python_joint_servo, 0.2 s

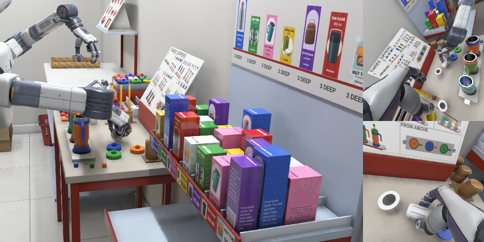R joints 83 16 -97 103 46 -77 124, 535 74 899, 1 40 -91, 93 -34 -14, 32, tips 15 22 124, 24 68 126, 7 69 125, -10 40 61, -21 40 55. L joints 100 80 -65 116 108 -83 1, 434 309 1163, 0 0 -100, -76 65 0, 58, tips 15 -10 125, 24 -83 125, 6 -83 126, -10 -40 66, -21 -39 60. Torso joints 670. Base. Camera 228 -1577 1471, 32 90 -29, 95 -32 5
right.servo_j([1.446, 0.274, -1.685, 1.794, 0.805, -1.339, 2.158])
right.gripper.move(0.032)
right.move_thumb(0.015, 0.022, 0.124)
right.move_index(0.024, 0.068, 0.126)
right.move_middle(0.007, 0.069, 0.125)
right.move_ring(-0.010, 0.040, 0.061)
right.move_little(-0.021, 0.040, 0.055)
left.servo_j([1.742, 1.388, -1.131, 2.020, 1.882, -1.452, 0.021])
left.gripper.move(0.058)
left.move_thumb(0.015, -0.010, 0.125)
left.move_index(0.024, -0.083, 0.125)
left.move_middle(0.006, -0.083, 0.126)
left.move_ring(-0.010, -0.040, 0.066)
left.move_little(-0.021, -0.039, 0.060)
torso.move(0.670)
base.move(0.000, 0.000, 0.000)

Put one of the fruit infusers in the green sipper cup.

right.servo_j([1.526, 0.217, -1.717, 1.745, 0.874, -1.394, 2.024])
right.gripper.move(0.017)
right.move_thumb(0.017, 0.037, 0.121)
right.move_index(0.023, 0.060, 0.124)
right.move_middle(0.006, 0.062, 0.123)
right.move_ring(-0.010, 0.040, 0.059)
right.move_little(-0.021, 0.040, 0.053)
left.servo_j([1.746, 1.384, -1.129, 2.015, 1.884, -1.458, 0.022])
left.move_middle(0.006, -0.083, 0.125)
left.move_ring(-0.010, -0.040, 0.065)
left.move_little(-0.021, -0.039, 0.059)
torso.move(0.668)
